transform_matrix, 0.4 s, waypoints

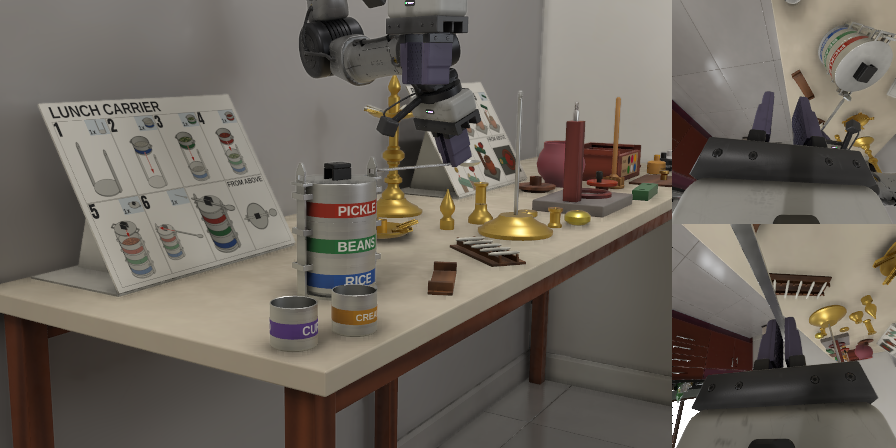R 75 70 184, -38 11 -92, -34 -94 3, 7. L 335 153 312, 0 1 -100, -34 -94 -1, 26. Base. Camera 1327 684 331, -82 -55 -18, -56 83 0
right matrix: 0.859 -0.343 -0.379 0.075 -0.326 -0.939 0.110 0.070 -0.394 0.029 -0.919 0.184; gripper: 0.007
left matrix: 0.941 -0.338 0.001 0.335 -0.338 -0.941 0.005 0.153 -0.001 -0.005 -1.000 0.312; gripper: 0.026
base: 0.000 0.000 0.000

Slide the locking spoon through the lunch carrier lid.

right matrix: 0.860 -0.343 -0.379 0.088 -0.326 -0.939 0.110 0.066 -0.393 0.029 -0.919 0.184
